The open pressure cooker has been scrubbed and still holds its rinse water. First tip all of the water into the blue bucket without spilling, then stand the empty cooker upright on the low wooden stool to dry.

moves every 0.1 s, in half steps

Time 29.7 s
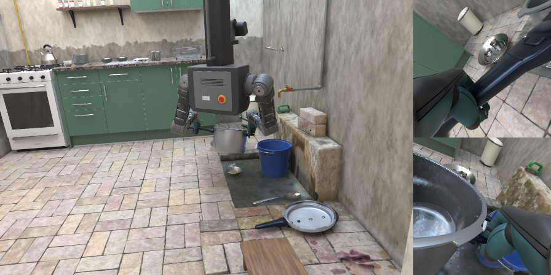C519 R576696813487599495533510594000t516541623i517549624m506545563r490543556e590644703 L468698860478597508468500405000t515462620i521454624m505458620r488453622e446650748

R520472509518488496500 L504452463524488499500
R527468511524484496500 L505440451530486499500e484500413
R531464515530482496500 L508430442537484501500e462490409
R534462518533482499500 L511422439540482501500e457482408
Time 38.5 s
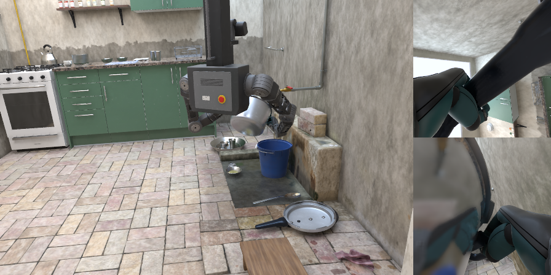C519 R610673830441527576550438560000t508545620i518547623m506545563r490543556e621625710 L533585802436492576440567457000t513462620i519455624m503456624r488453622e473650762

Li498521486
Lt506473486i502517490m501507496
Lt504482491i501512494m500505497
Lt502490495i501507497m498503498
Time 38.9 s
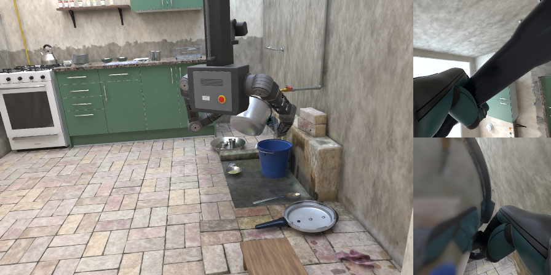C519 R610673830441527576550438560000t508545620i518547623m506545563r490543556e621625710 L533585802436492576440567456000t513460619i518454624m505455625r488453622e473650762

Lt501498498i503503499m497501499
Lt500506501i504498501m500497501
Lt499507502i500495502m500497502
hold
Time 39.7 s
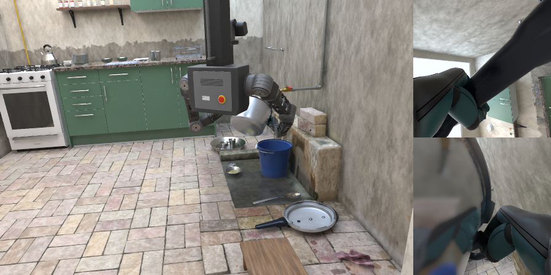C519 R610674830441527576551439561000t508545620i518547623m506545563r490543556e620625710 L535584803436491576439566456000t513459619i520456623m504456624r488453622e474650762

R498502510496502510500 L552474537490496512500t505477489i500514492m500507496e558478541
R500504511494502514500 L567470547488496517500t503485493i500509495m500505497e571472543
R500504514494504517500 L579468551485496519500t502493497i502504498m498502499e580462549
R498506513494504517500 L585470554484496521500t501501500i504500500m496500500e581460544
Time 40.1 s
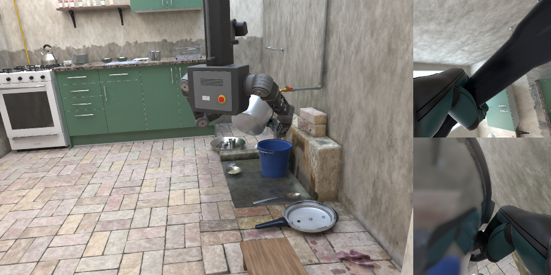C519 R611677831441523577559448562000t508545620i517547623m506545563r490543556e618626711 L547578810436489576432555451000t512460619i520455623m504455625r488453622e485645770

R497506511491504517500 L588472557487496521500t501507502i505497502m499498501e581460530
R495504513491504517500 L586476559487496521500i501496502e576456530
R498502513493504515500 L581480553488496520500i500498501e563450537
R498502513494504514500 L571484548488498517500t503483495i498510496m501504498e553454530
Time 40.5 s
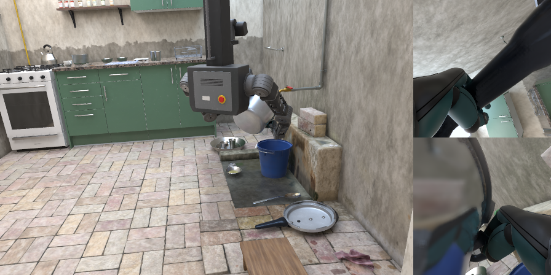C519 R611680832440520577567460563000t508546620i517547623m506545563r490543556e615627712 L562573819437486576426542447002t512469621i523452625m503453626r488453622e498636778

R500498511496504510500 L558488541491498514500t506466485i496520489m501510494
R498496510496504507500 L547492535491498511500t507459478i495523486m502512492
R497494508497502506500 L540496528493498510500t506468483i497516490m500510494
R496492507498502504500 L535496525494498508500t505477489i499512493m498508495
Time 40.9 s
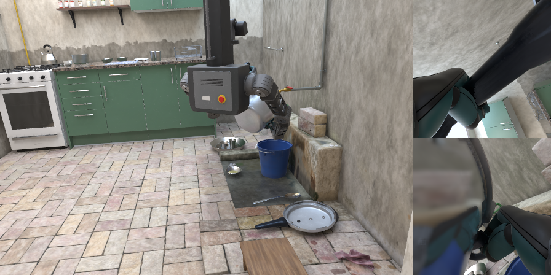C519 R611681833440518578571468562000t508546620i517547623m506545563r490543556e614628713 L570571824438485577424534445000t511458619i520458622m505453625r488453622e505631779

R494492508500502503500 L531496523496498507500t504486494i500507497m499506497e521480510
R494490508498502504500 L529496525496498507500t503494497i502503499m499503498e517476517
R494492508497500503500 L531496526494498508500t502502501i504499501m499501500e517472520
R494490508497500503500 L532496525494498508500t502508502i505496502m500498501e517472517
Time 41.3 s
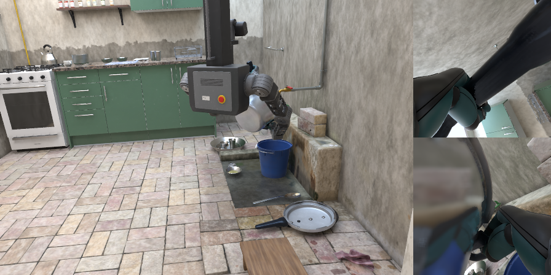C519 R611682833440517578574473562000t508546620i517547623m506545563r490543556e614628712 L575569828439484577422529445000t512461620i522457623m503454625r488453622e508627782

R496490507499502501500 L532498522494498508500t501507502e518472516
R496490507498502504500 L532498522494498508500e517472515
R496490507498502504500 L531498523494498508500t503483495i499508497m501505498e517472515
R494490508497502503500 L529498525496498507500t505466485i497518490m502511494e517470515
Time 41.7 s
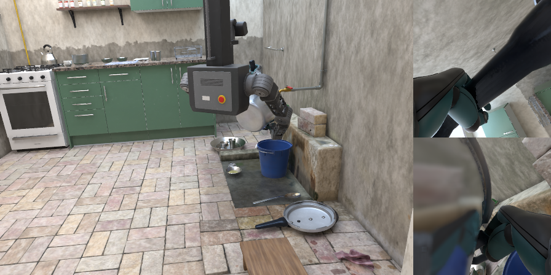C519 R610683833441516579576478562000t508546620i517547623m506545563r490543556e615629711 L580569831440482578420523444000t513464620i523457623m504454625r488453622e510622786

R496490510497502503500 L529498525496498507500t507459478i495521487m502513492e518470513
R497486508500502503500 L529498525496498507500t506469483i497515490m501510493e517470512
R497488508500502503500 L531500523494498508500t505478489i500512493m501508495e518470510
R496488507497502503500 L531500523494498508500t504486493i501507496m500506496e518470510
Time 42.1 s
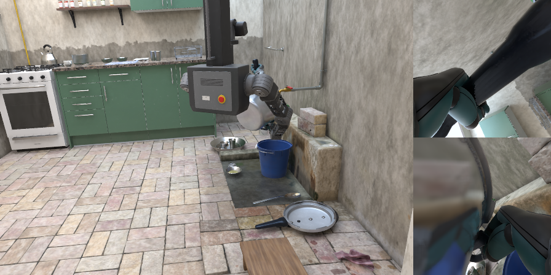C519 R610683833441515580578483560000t508546620i517547623m506545563r490543556e615629710 L585568834441481578419518444000t511458619i519458622m506453626r488453622e513617788

R496488507497500503500 L532502522494498508500t503494497i502502499m499504498e518470507
R498488507497500503500 L531500523494498508500t503502501i505498502m498501500e518470507
R498488510499502501500 L531502523494498508500t502508503i506495503m499499501e517470506
R496488510499502501500 L529502525494498508500t501508502e517472506
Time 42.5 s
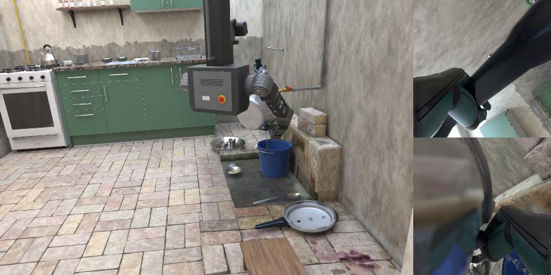C519 R610684833442514580580489560000t508547620i517548623m506545563r490543556e616629709 L590567837442480579419512443000t512465621i524453625m503453626r488453622e516611790

R494488508498502504500 L531502523496500507500i500498501e517470506
R496488507498502504500t512533480 L529502522496500507500t502484495i498509496m501505497e518470505
R496488507497502503500 L529502522494498508500t505467485i496518490m502510493e518470502
R496488507499502501500 L529504522494498508500t507460479i495521487m502513492e520470500
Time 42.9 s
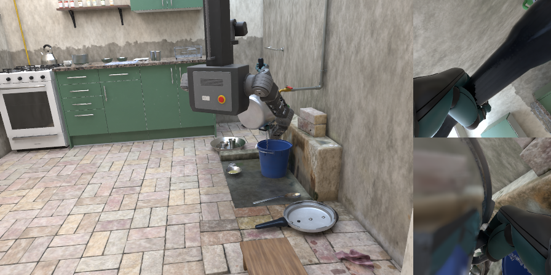C519 R609685833442513581581495559000t508547620i517548623m506545563r490543556e616630708 L595567840443479580418507443000t512459619i521459622m505453625r488453622e518606792

R497488508499502501500 L529504522494498508500t506470483i497514491m501510493e517472500
R497488508497502503500 L528504523496498507500t505479490i500511494m499509495e516472499
R496488507497500503500 L529504522496498507500t504487494i501506497m499507496e517470498
R497488506497500503500 L528504520494500508500t503495498i503502500m499505498e520470498
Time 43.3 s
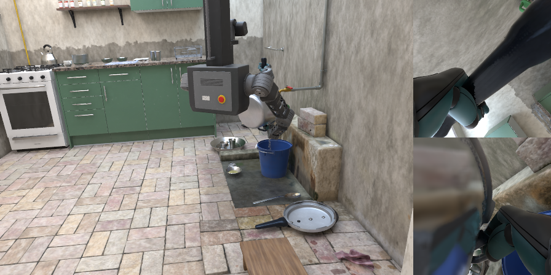C519 R608685832443513581582500558000t508547620i517548623m506545563r490543556e616631707 L600567843444478580418502443000t509458619i518459622m504452626r488453622e521600792

R497488506499502501500 L528506520494500508500t503503501i505497502m499502500e518474496
R498488507497502503500 L529506522494500508500t502509503i505494503m500500501e519474493
R496488507498502504500 L531506523494498508500t501508502e520466492
R496488507498502504500 L535506525496498510500e524458491
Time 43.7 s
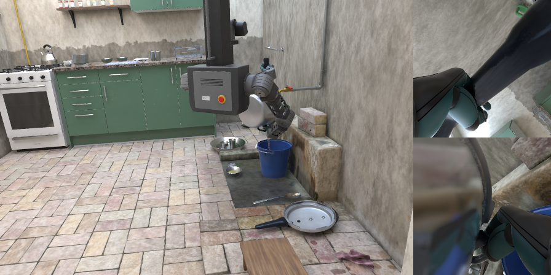C519 R607685832443512582582506556000t508547620i517548623m506545563r490543556e616631706 L605568846446477581418496444000t511466621i523453625m503452627r488453622e525595791

R496490507497502506500 L539510529494498511500t503485495i499508497m501505497e530454485
R496490507494502506500 L545510529493500513500t505468485i497518490m501510493e536452477
R496488507494502508500 L546510528493500513500t507461479i495521487m502513491e539450468
R496490507496504507500 L542510526494500511500t506470483i497515491m500511493e539456463
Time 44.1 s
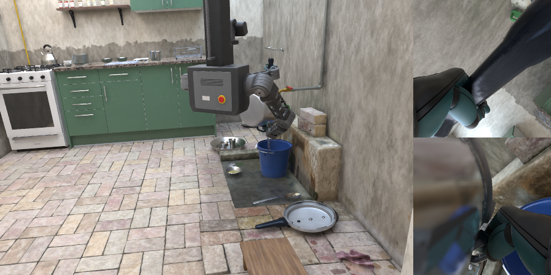C519 R606686832444511582583515554000t508547620i517548623m506545562r490543556e616633704 L614570851448475582418486444000t511456618i520460621m507452626r488453622e531585787

R498488507497502503500 L526506519496500507500t505479490i500511494m497510495
Lt505488494i501506497m499508495
Lt504496498i503500500m499506497
Lt503504501i504496502m499503498
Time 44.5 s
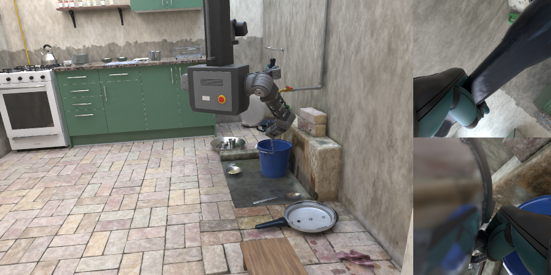C519 R606686832444511582583517553000t508547620i517548623m506545563r490543556e616633703 L616571853449476582419484444000t509457618i520460621m502451626r488453622e534582784

Lt503509503i505492503m500501500
Lm501501500
Li502495502
Lt502495499i499503500m501503499
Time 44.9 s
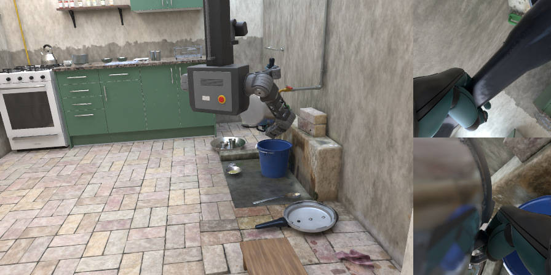C519 R606686832444511582583517554000t508547620i517548623m506545563r490543556e616633703 L616571853449476582418483445000t512466621i524452625m503452626r488453622e534582784

Lt504476490i497514494m501508495
Lt507462480i495522488m502512492
Lt506467482i498520488
Lt506476488i503516491m502508495
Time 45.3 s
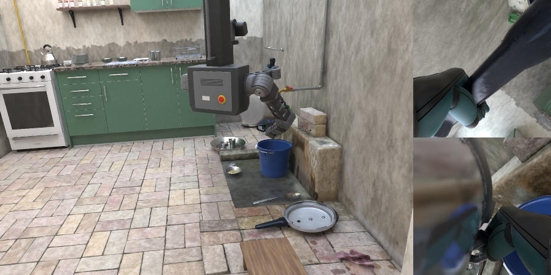C519 R606686832444511582583517554000t508547620i517548623m506545562r490543556e616633703 L616571853449476582419483444000t511458619i520457623m504453625r488453622e534582784

Lt504485493i502510495m501506496
Lt503494497i503504499m499504498
Lt502502500i505500500m497502499
Lt502508502i506497502m500500501
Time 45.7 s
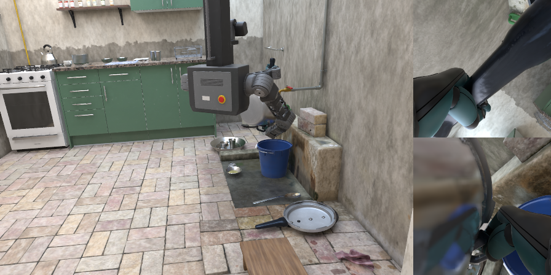C519 R606686832444511582583517554000t508547620i517548623m506545562r490543556e616633703 L616571853449476582419484444000t511460620i523457623m503453626r488453622e534582784

hold
hold
Lt502487496i499505498m501505497
Lt505469486i497516491m502510493
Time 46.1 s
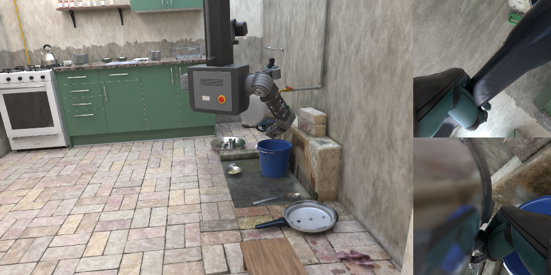C519 R606686832444511582583517554000t508547620i517548623m506545563r490543556e616633703 L616571853449476582418483445000t512462620i523456623m504454625r488453622e534582784

Lt507461478i496521487m502513491
Lt506471484i497516490m502510494
Lt505480490i501511494m502508496
Lt504488494i501506497m501507496
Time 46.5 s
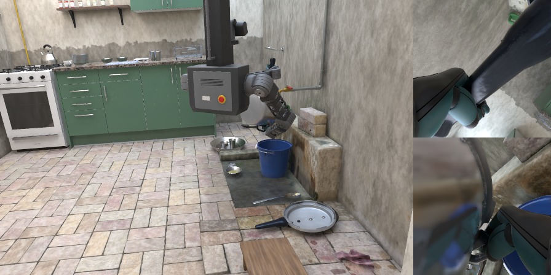C519 R606686832444511582583517554000t508547620i517548623m506545562r490543556e616633703 L616571853449476582419484444000t510457619i519459622m502453626r488453622e534582784

Lt503496498i503501500m501504498
Lt503504501i505496502m501502499
Lt503508502i506494502m501500500
Li503495502
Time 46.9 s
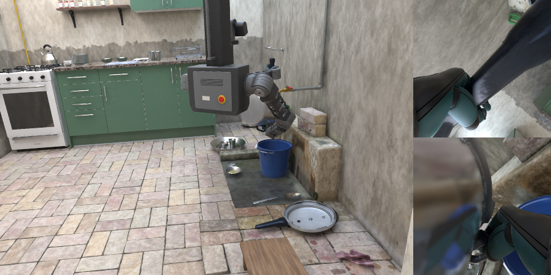C519 R606686832444511582583517554000t508547620i517548623m506545563r490543556e616633703 L616571853449476582419484444000t512464620i523454624m503453626r488453622e534582784

hold
R503492506503500494500 L492494500500500497500t500501501i500498501m500498500r500498500
R503490506503498492500 L479490492503498494500t501500502i499494502m500493501r500493500e472496532
R498488507506498486500 L461486485506498489500i499489502m500489501r500490500e455492551
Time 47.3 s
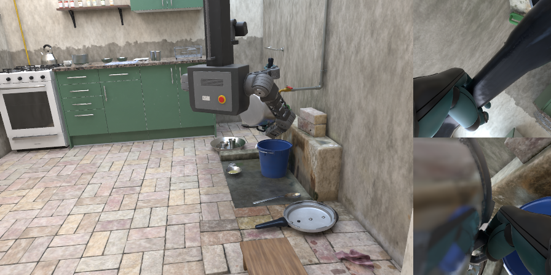C519 R606685832444511582583514554000t508547620i517548623m506545562r490543556e616633703 L613570851448476582418486444004t513468622i524448626m503449626r488449622e532582787

R496486507509496483500 L445482478509498486500t501499502i499489501m500490500
R494484508510494479500 L424482467509498480500t502497501i499494499r500494500
R494482508513492476500 L410482458510496476500t502496501i499497499
R493480507515492472500 L402484452512494475500t502495501i499499499
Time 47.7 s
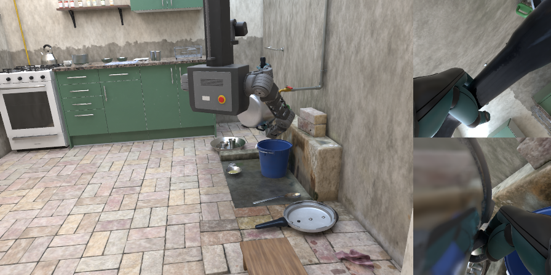C519 R604684833442512581581500558000t508547620i517548623m506545562r490543556e616632705 L597567844445479581417501444012t514468625i523441626m503441626r488441622e518584799

R493480507515492472500 L399490452512494475500t502494500
R494480508513490471500 L399496452512494472500t502493500i499501499m501501500
R494480508513490471500 L401500454512494472500
R494480508513490471500 L402506455512492472500t502493499e443552513
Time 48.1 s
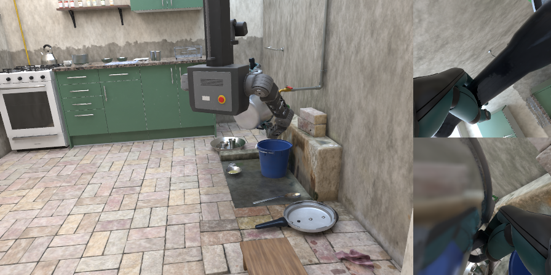C519 R603681833440516579576480562000t508547620i517548623m506545562r490543556e616631708 L576567833440483578420520443010t516466626i521442625m504442626r488441622e504589807

R496480507513490471500 L402514458511492471500e446580499
R496480507512488469500 L400522460509492469500t501493498e448596486
R496482504511488468500 L400526462508492470500e448596478
R494482506508488468500 L402534467506492469500t501494498e447602465
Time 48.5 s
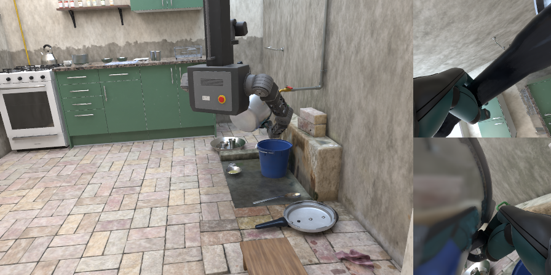C519 R602679833438522576566462565000t509547620i517548623m506545563r490543556e615629710 L556572825435493576428538442008t516465625i521442625m504442626r488441622e492607806

R497480506506488466500 L403540474505492468500t501494498e444604453
R500480506504488463500 L406548479502492465500e443604441
R500482506502488465500 L408554485501492463500e441602429
R500482503499488465500 L411560494498492463500e440598417
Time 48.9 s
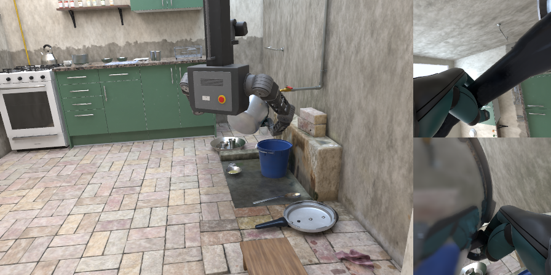C519 R603677834439534572552449568000t509546620i517548623m506545563r490543556e619626711 L536583820433509574441555440009t514466625i521442625m504442626r488441622e479627795

R500484503495488463500 L414564502495492463500t502493498e437590405
R501484501492488463500 L419568511490494463500e440582394
R503486500488488464500 L427572520487496463500t503492498e447572384
R504486499485490467500 L437572530484496463500e462562382
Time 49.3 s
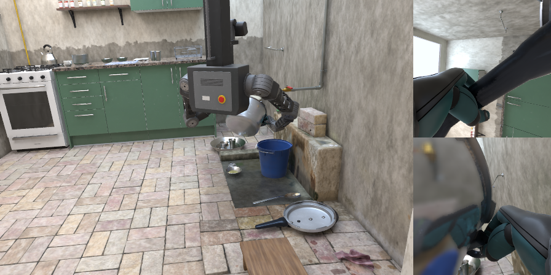C519 R604676834444551565535444575000t509546620i517547623m506545563r490543556e625621710 L519598822437532571458562434009t514466624i521442625m504442626r488441622e465644775

R506488500482492467500 L445572538481496466500e465540403
R506490500479492470500 L455572546478498468500t503492498e466520436
R506492500477494473500 L461568554475500468500e467508462
R506492500474496475500 L470564562474502470500t502491498e479506475
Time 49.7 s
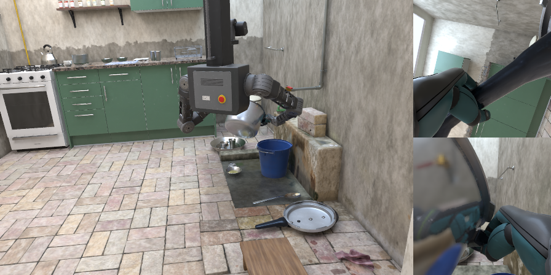C519 R606676833453569555524450583000t509545621i518546623m506545562r490543556e631615708 L510614831446555564471559424009t516466624i521442625m504442626r488441622e456649760

R507494499472498477500t512535478i508466475 L477560563471504472500
R511496497474498481500 L486554558472504477500
R511498497476498484500 L493542551475504480500
R509498497480500488500 L500528541481504485500t500489498i499502500r500502499
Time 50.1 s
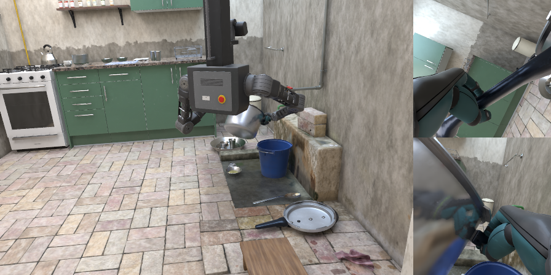C519 R608676832461581544520461590000t509545621i518546622m506545562r490543556e634610709 L507626841458573554476548416011t517467625i522440626m504442626r487439622e454650756

R506498497485500493500 L503516533486502488500t500489497r500503499
R501496499490498496500 L504504521492502491500t500489497i499503499
L503498511496500496500t499489497i500504499m500500499r500504498
L506492506t499488497r501504498
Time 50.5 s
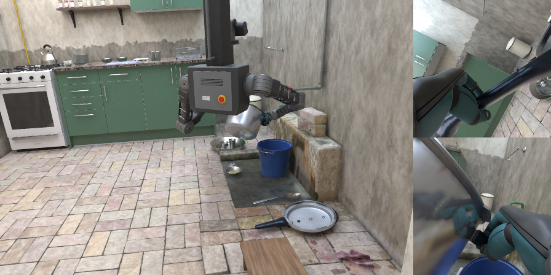C519 R609676832463584540520466592000t509545621i518546622m506545562r490543556e635607710 L507629844461577550476544414010t516466625i521440626m504441625r487440622e455650756

Li500505499
Lr501504499
Lt500488496r501505499
Li500506498m499501500r500505498
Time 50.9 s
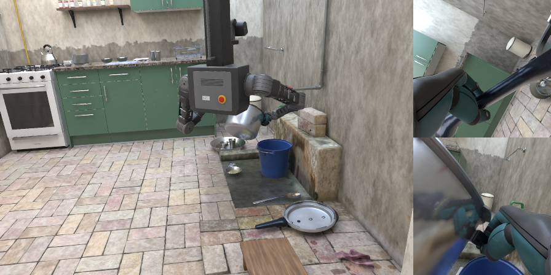C519 R609676831463584540520466592000t509545621i518546622m506545562r490543556e635607710 L507629844461577550476544414010t515465625i521440626m504441625r488440622e456650757

B500500501
Li500506498r500505498 B500500504
B500500510
Lm501500500r501505498 B500500516
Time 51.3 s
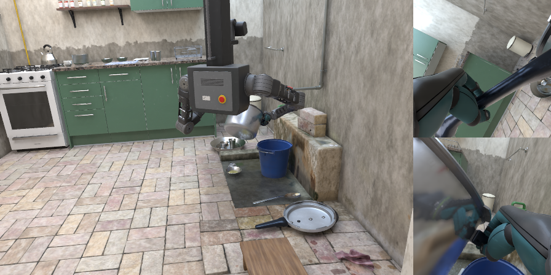C519 R606676833462584539519466592000t509545621i518546622m506545562r490543556e634607712 L504629843460577550478544413009t515466624i521441626m503442625r487441622e455650756

Lt499487497i499506498 B500500523
B500500529
B500500535
B500500540
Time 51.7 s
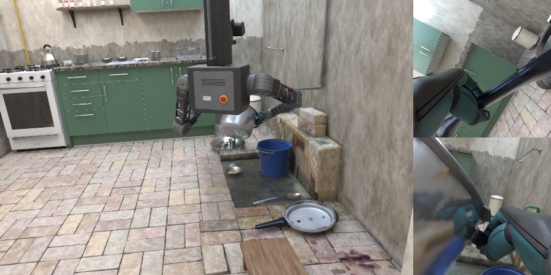C519 R594676840459584536511466593000t509545621i518546622m506545562r490543556e633607721 L492629842456577546485544412010t515466625i521441626m504442625r487440622e450650751

Ri507468476 Lt500486496i500507498 B500500545
Lr501506498 B500500551
B500500557
Li500507497 B500500562
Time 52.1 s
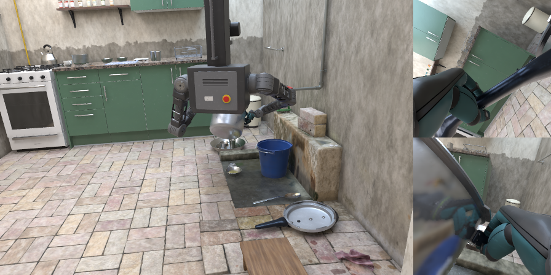C519 R572676850454584529497466594000t509545621i518545622m506545562r490543556e628607737 L470629837450577539499544410010t515466625i521441626m504442625r488441622e443650741

B500500566
Lt500485495i500508497 B500500570
B500500574
B500500577
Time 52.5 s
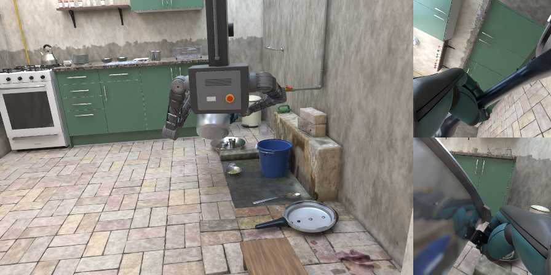C519 R539676858449584519478466591000t509545621i518545622m506545562r490543556e617607757 L442629825443577528516545412008t515465624i521441625m504442625r488441622e435650726

Lt500486496r500506498 B500500581
Rt512536477i507469478 Lt500492498i499504499m500501500r500503499 B500500584
Lt501491497i499505498m500502499r500502499 B500500586
Lt501486495i499508497m500504498r500503499 B500500588
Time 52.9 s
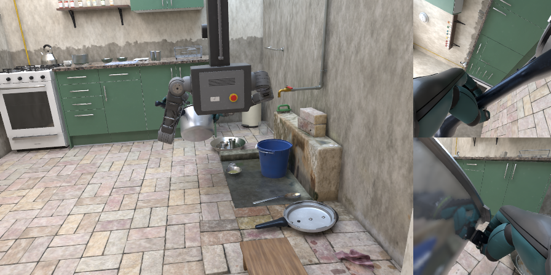C519 R500676859446584507457466584000t509545621i518545622m506545562r490543556e599607779 L413629804438577514537544418009t515466624i521441625m504442625r487441622e429650706

B500500590
Lt501482494i500509497 B500500592
Lt502477491i500512496m500504498r501504499 B500500592
Lt502476490i500513495m500505498 B500500593
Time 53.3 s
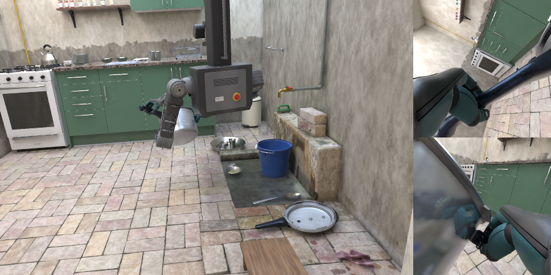C519 R458676849446584493437466570000t509545621i518546622m506545562r490543556e575607797 L388629773437577498556544430005t515463623i521441625m504444624r487441622e429650683

Lt502477491i499513495 B500500592
Lr500505498 B500500592
Lt502479492m500503499 B500500591
Lt502480492 B500500590
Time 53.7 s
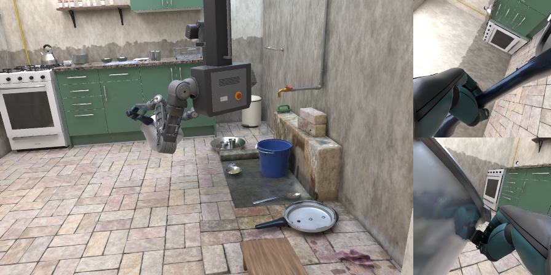C519 R420676829449584479422465552000t509545621i518546622m506545562r490543556e546607809 L372629738439577482572544447004t515462623i521442625m504445624r487442622e434650661

Lt502481493i500512496m500502499 B500500588
Lt501482494i500511496 B500500586
Lt501483494 B500500584
Lt501484494i499510496m500501499 B500500581
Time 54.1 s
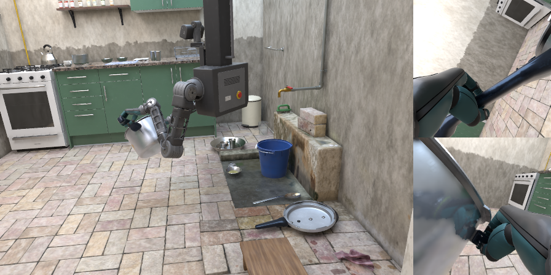C519 R390676801456584468412466531000t509545621i518546622m506545562r490543556e517607812 L365629702445577468583544466005t515463623i521442625m504445624r487442622e444650642

Lt501484495r501504499 B500500577
B500500574
Lt501481493i500512496m501502499r501504498 B500500570
Lr501505498 B500500566
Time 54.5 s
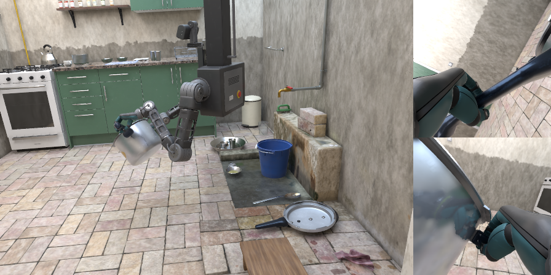C519 R371676773463584459407466513000t509545621i518546622m506545562r490543556e492607810 L367629671453577457588544484005t515463623i521442625m504444624r488442622e456650628

B500500560
Lr500504498 B500500556
B500500551
Rt513536476 Lt501483494 B500500545
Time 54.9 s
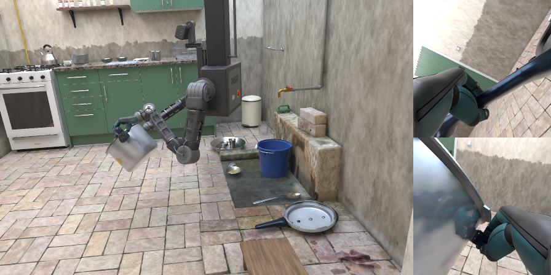C519 R360676750470584454406466498000t509545621i518545622m506545562r490543556e474607804 L372629648460577451590544498004t515463623i522442625m505444624r487442621e468650620

B500500539
B500500534
B500500528
B500500522
